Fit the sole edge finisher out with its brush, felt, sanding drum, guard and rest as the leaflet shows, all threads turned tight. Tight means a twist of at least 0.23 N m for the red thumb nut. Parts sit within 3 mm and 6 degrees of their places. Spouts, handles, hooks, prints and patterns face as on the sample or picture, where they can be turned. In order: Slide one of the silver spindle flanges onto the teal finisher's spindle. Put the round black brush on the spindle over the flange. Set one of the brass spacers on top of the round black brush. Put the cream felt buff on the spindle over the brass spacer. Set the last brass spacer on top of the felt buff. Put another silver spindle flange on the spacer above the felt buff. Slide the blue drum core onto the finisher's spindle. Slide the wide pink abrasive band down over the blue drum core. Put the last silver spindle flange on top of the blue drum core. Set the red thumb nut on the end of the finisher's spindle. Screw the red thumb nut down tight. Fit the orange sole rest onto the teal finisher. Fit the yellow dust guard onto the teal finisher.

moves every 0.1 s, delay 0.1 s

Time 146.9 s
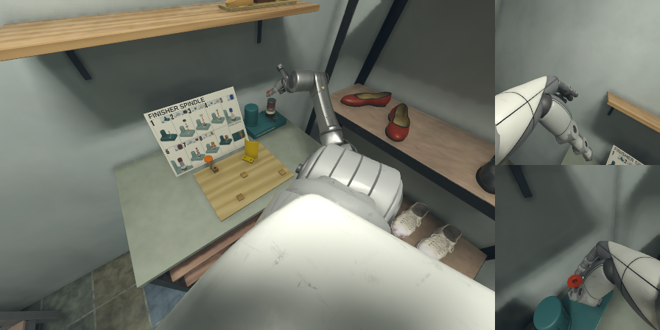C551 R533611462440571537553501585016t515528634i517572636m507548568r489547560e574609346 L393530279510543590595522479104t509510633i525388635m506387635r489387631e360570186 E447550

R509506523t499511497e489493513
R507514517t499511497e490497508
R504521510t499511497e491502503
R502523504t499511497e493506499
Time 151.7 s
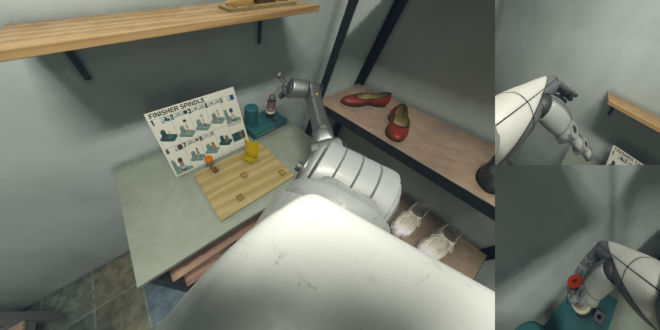C550 R537625473442570540557500582021t514524634i517577636m507547579r489543570e569610348 L393531279510543590595522479104t509510633i525388635m506387635r489387631e361570186 E447550

R497498495499499498500
R491496486496497493500
R494496482494497491500m500500501
R512497488495497493500
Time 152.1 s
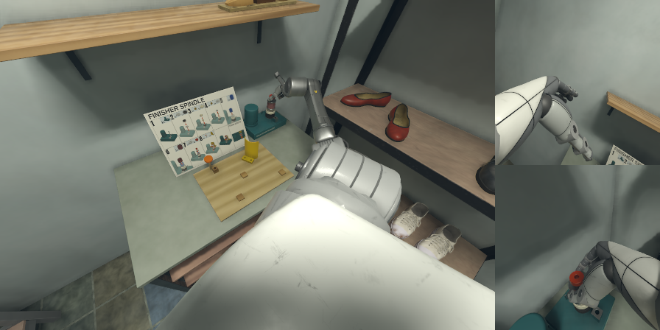C551 R535625469447577535555499584027t514524634i516588636m507547580r489544571e571609347 L393531279510543590595522479104t509510633i525388635m506387635r489387631e360570186 E447550

R524498499497498495500i500487498
R519498514498499498500i500489498e495486513
R504499524i500497499e481485521
R485500525i500501500
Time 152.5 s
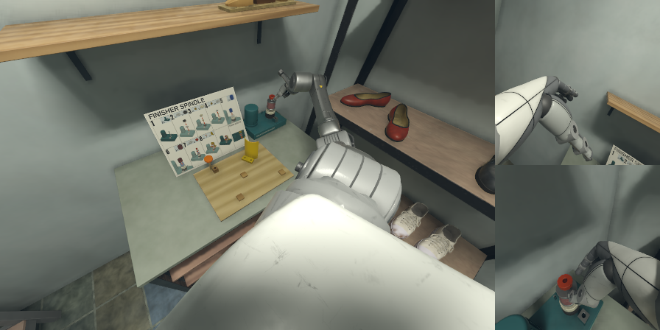C550 R541625474449580531553501585023t514522634i516575635m507547580r489544571e570603353 L393531279510543590595522479104t509510633i525388635m506387635r489387631e360571186 E447550

R473499515i500502501e484488516
R471500499t502513500e495497505
R481500484t502512499
R498498472t501503500
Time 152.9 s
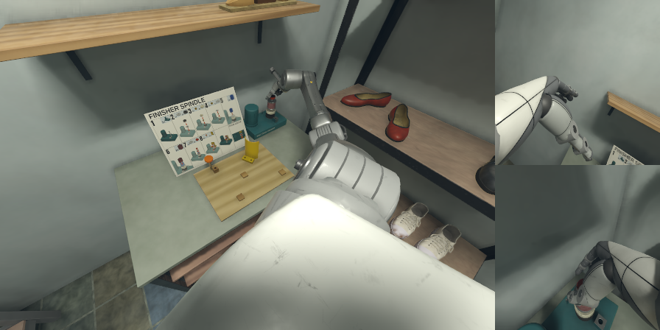C551 R532625475449580531553500585021t514525634i516577636m507547580r489544571e569602354 L393531279510543590595522479104t509510633i525388635m506387635r489387631e361570186 E447550

R515497471t500499500
R528498483e519504486
R530498497i499487499e510498496
R519498514i500489498e495491510
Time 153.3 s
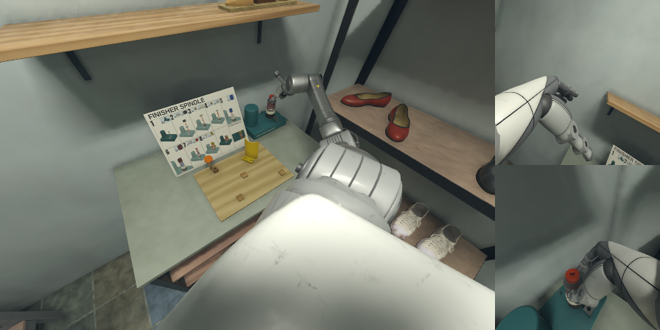C550 R540625469449580532553500585022t514525634i516578636m507547580r489544571e577604348 L393530279510543590595522479104t509510633i525388635m506387635r489387631e360570186 E447550

R503499525i500498500e481486520
R484500525e474488522
R473499515e476495516
R471500499t502513499i500501500e486505504
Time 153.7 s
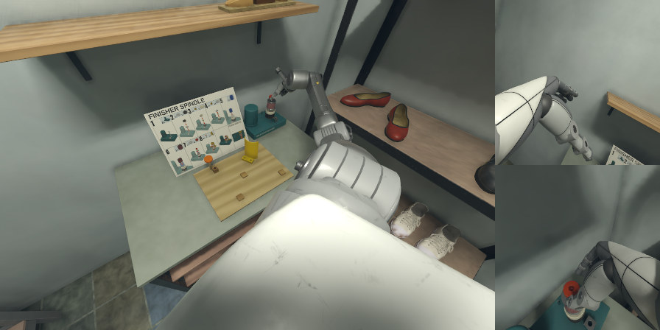C550 R536625478449580531552501585030t513516635i516577636m507547580r489544571e569599356 L393531279510543590595522479104t509510633i525388635m506387635r489387631e361570187 E447550

R480500484t502512499e501511492
R499499472t501503500e516513483
R515497471e522510481
R528497483t500498500e519503486
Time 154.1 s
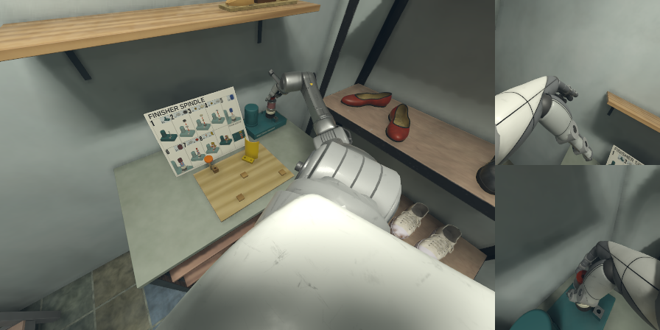C551 R534625469449580532553500585026t514526634i517589637m507547580r489544571e574604349 L393531279510543590595522479104t509510633i525388635m506387635r489387631e361570186 E447550

R531498497i499487499e511496496
R520498514i500488499e495490510
R503499525i500497499
R484500525i500500499
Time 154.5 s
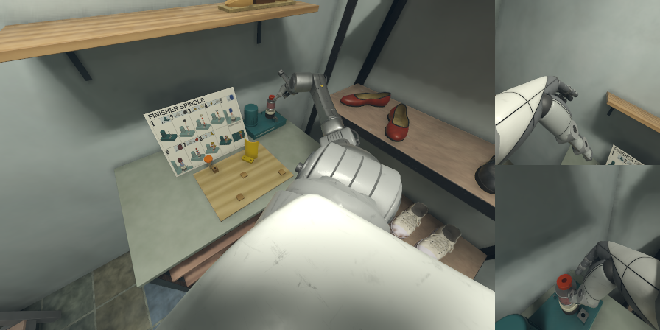C550 R541625474449580531552501585022t514522634i516575635m507547580r489544571e573601353 L392531279510543590595522479104t509510633i525388635m506387635r489387631e360571186 E447550

R473499515i500502500
R471500500t502512500
R480500484t502512499e499513492
R498499472t501504499e514516482
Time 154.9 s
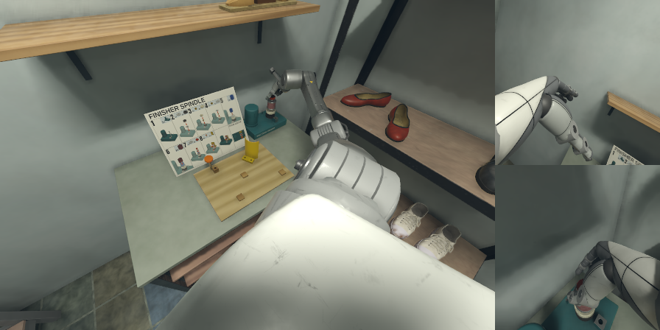C551 R532626475449580531553500585021t514525634i516577635m507547580r489544571e570602354 L393531279510543590595522479104t509510633i525388635m506387635r489387631e361570186 E447550

R515497472t500500499e521511481
R528498483t500498500e519503487
R530498497i499487499e511496496
R520498514i500488499e496489510
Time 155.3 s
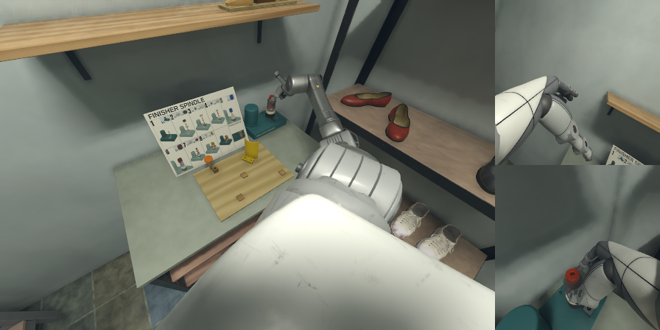C550 R540625469449580532553500585022t514525634i516579635m507547580r489544571e577603348 L393530279510543590595522479104t509510633i525388635m506387635r489387631e360570186 E447550

R503499525i500497500e482486520
R484499525i500501500e473489522
R473499515
R471500499t502513500
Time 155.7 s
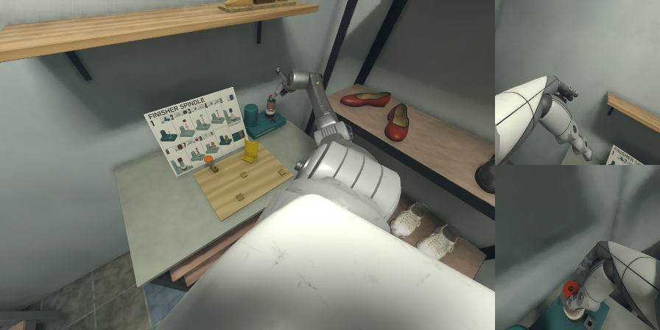C550 R536625478449580531552501585030t513515634i516577635m507547580r489544571e569599356 L392531279510543590595522479104t509510633i525388635m506387635r489387631e361570187 E447550

R480500484t502512499
R498499472t500503500
R515496472e521511481
R528497482t500498501e517505486
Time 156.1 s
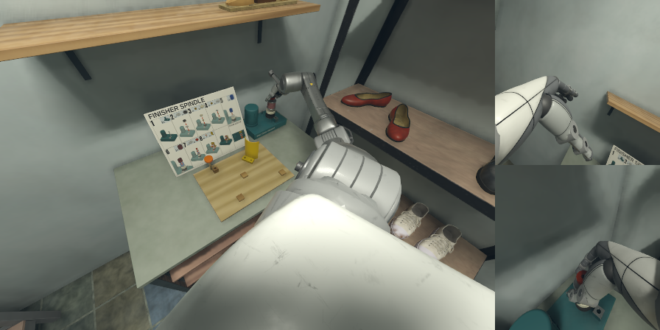C551 R534626469449580532553500585026t514526634i516588636m507547580r489544571e575604349 L393531279510543590595522479104t509510633i525388635m506387635r489387631e361570186 E447550

R530498497i500487499
R519498515t500499500i501489499
R503500525i500497500
R484500525i500501500
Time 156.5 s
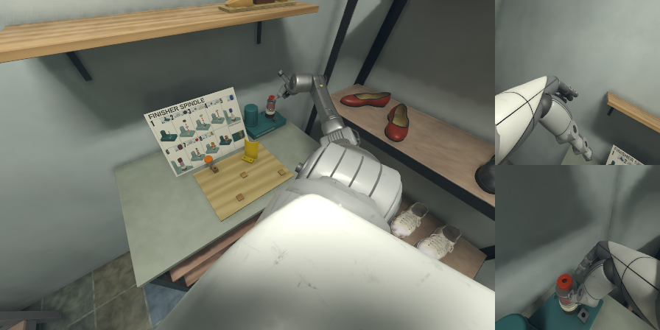C550 R541626474449580531553501585023t514522635i517575635m507547580r489544571e574600353 L392531279510543590595522479104t509510633i525388635m506387635r489387631e360571186 E447550

R473499515e475496516
R471500499t502513499e485506504
R480499484t502512499e500512492
R499498472t501503500e516514483
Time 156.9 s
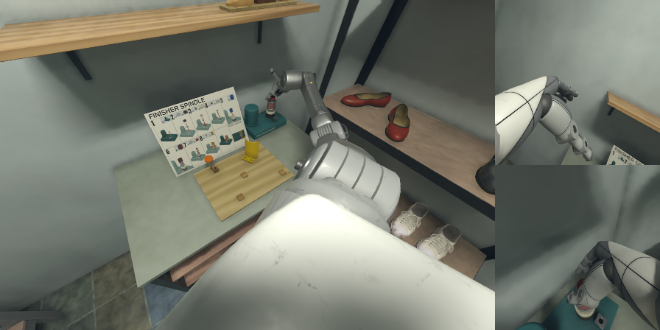C551 R532626475449580531553500585021t514525634i516577635m507547580r489544571e570602354 L393531279510543590595522479104t509510633i525388635m506387635r489387631e361570186 E447550

R512497475e519509484
R516498495t500498500e506499498
R513498509i499489499
R506498508i500490499
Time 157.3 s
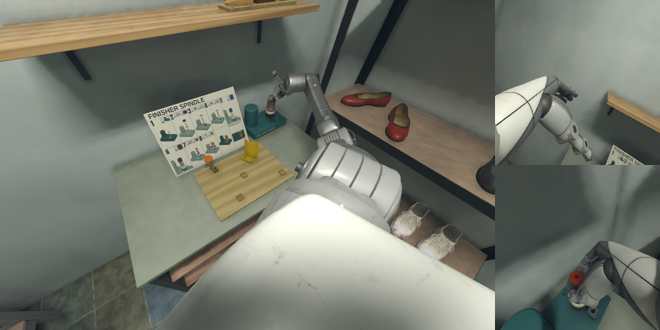C550 R536626472449580532553500585022t514525634i516579635m507547580r489544571e573602352 L393530279510543590595522479104t509510633i525388635m506387635r489387631e360570186 E447550

Ri500496500
Ri500499500
Ri500502500
hold
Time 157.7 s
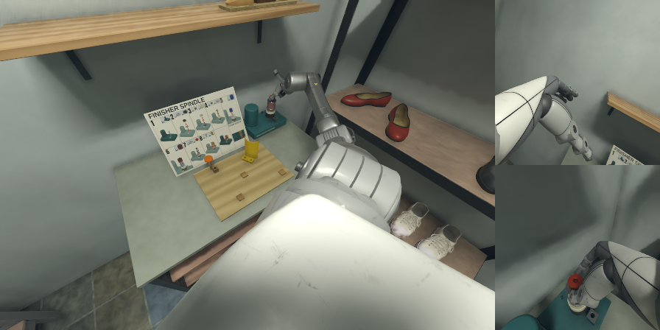C551 R537626473449580531553500585021t514524634i516576635m507547580r489544571e573602352 L393530279510543590595522479104t509510633i525388635m506387635r489387631e361570186 E447550

R500498498
R495499490
R491499481
R503498484
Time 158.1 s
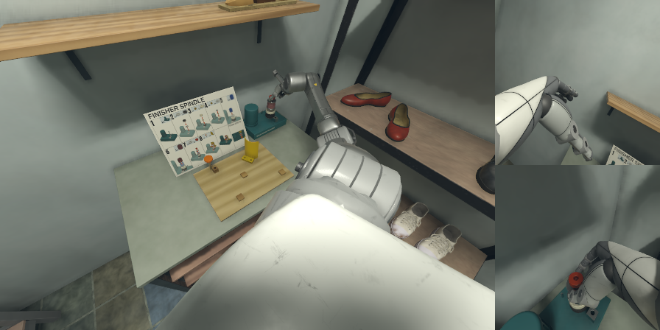C551 R535625469449580532553500585026t514524634i516587636m507547580r489544571e575603350 L393530279510543590595522479104t509510633i525388635m506387635r489387631e360570186 E447550

R521499492i500489499e509501493
R523499507i501487499e499495503
R513499522
R493499526i500499500
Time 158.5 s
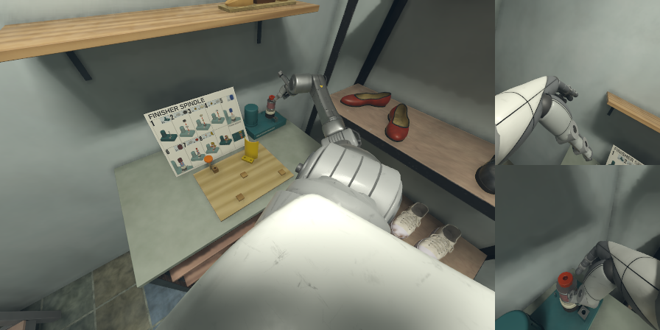C550 R542626473449580531553500585021t514524634i517575635m507547580r489544571e575601352 L393531279510543590595522479104t509510633i525388635m506387635r489387631e360570186 E447550

R477499521i500502500
R470499507t501508500
R473500492t502514499e492510498
R489499477e507515487
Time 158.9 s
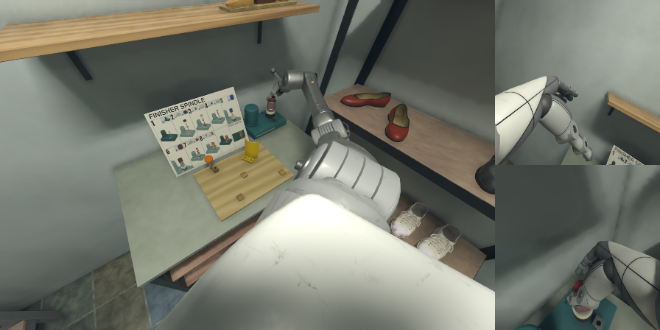C551 R532626476449580531553500585022t514523634i517577635m507547580r489544571e569600355 L393531279510543590595522479104t509510633i525388635m506387635r489387631e361570186 E447550

R508497469t500502500e520513480
R523496477t500499500e522506483
R531498489i499491499e517499491
R525498506t500499500i499486499e503493503
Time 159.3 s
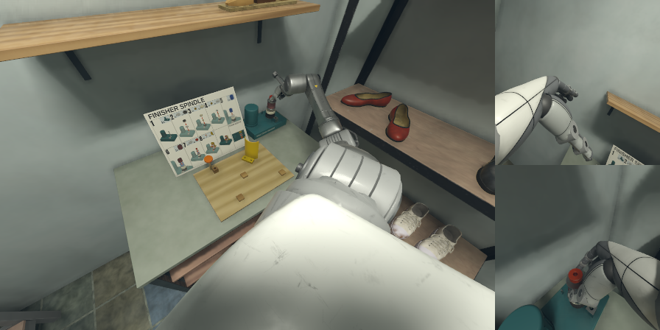C551 R539626468449580532553500585023t514525634i516581635m507547580r489544571e577603348 L393530279510543590595522479104t509510633i525388635m506387635r489387631e360570186 E447550

R512499522i500494500e487487517
R493500527i500499500e476487522
R477499522i500501500e472491520
R471499507i500502500
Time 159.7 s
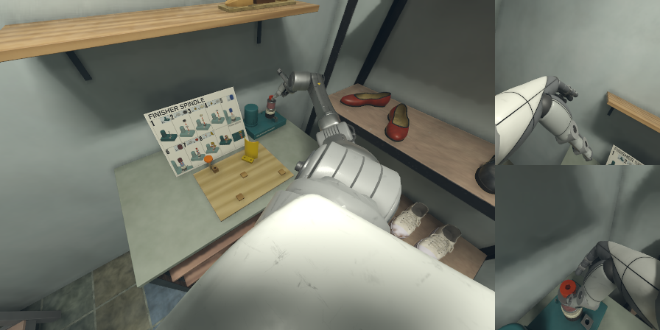C550 R538626478448580531552501585033t512512634i516576635m507547580r489544571e570599356 L392531279510543590595522479104t509510633i525388635m506387635r489387631e360571187 E447550

R473500491t503515499
R489499477
R507497470t500501500e520513480
R523497476e520508483
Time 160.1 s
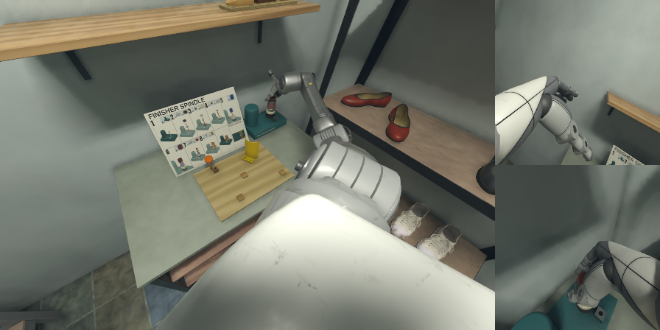C551 R533626470449580532553500585023t515526634i517585636m507547580r489544571e574603350 L393531279510543590595522479104t509510633i525388635m506387635r489387631e361570186 E447550

R531498489i499492499
R525498506i500486499
R513499522t500499500
R494499527i500499500
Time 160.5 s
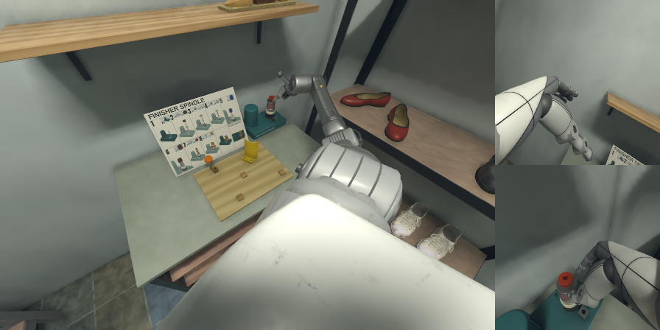C550 R542626473449580531553500585020t514525634i516576635m507547580r489544571e576600352 L392531279510543590595522479104t509510633i525388635m506387635r489387631e360571187 E447550

R477499522i500501500e471493520
R470499507
R473500491t503515499i500501500
R489499477t501507500
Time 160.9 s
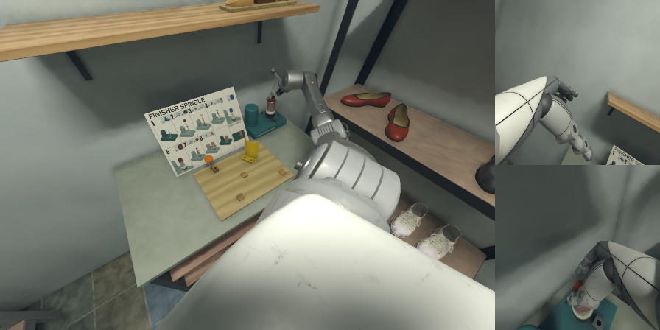C551 R532626476449580531553500585022t514523634i516577635m507547580r489544571e570600355 L393531279510543590595522479104t509510633i525388635m506387635r489387631e361570186 E447550

R508498469t500502500
R523497476t500499500e520508483
R532498489i499491499
R525498506i500486499
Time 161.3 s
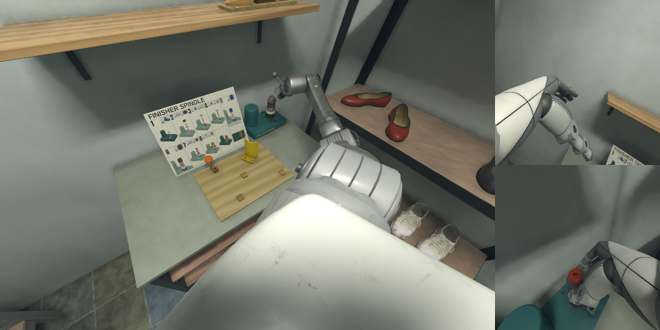C551 R539626468449580532553500585023t514525634i516581636m507547580r489544571e578603348 L393531279510543590595522479104t509510633i525388635m506387635r489387631e360570186 E447550

R512499522
R493499527i500499500
R477500522i500501500e472492520
R471499507i500502500e479502510
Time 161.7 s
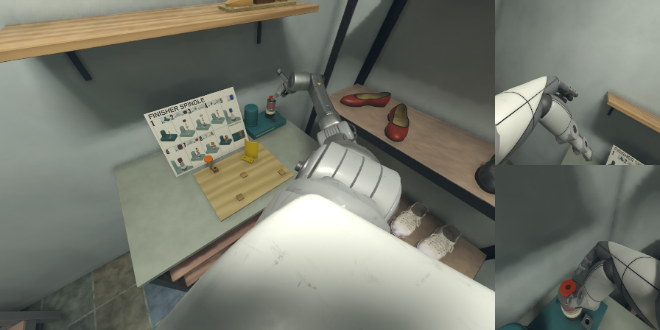C550 R538626478448580531552501585033t512512634i516576635m507547580r489544571e571598356 L392531279510543590595522479104t509510633i525388635m506387635r489387631e360571187 E447550

R473500491t503515500e492510498
R489499477
R507498470t500501500
R515497484
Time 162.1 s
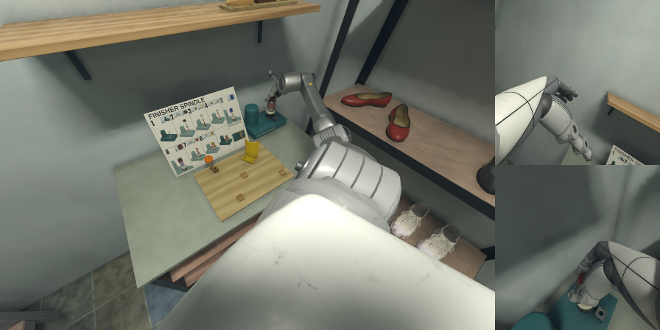C551 R533626470449580532553500585023t515526634i517585636m507547580r489544571e574603350 L393531279510543590595522479104t509510633i525388635m506387635r489387631e361570186 E447550

R516498504i499492499
R510498509t500499500i500488499
Ri500492499
Ri500498500
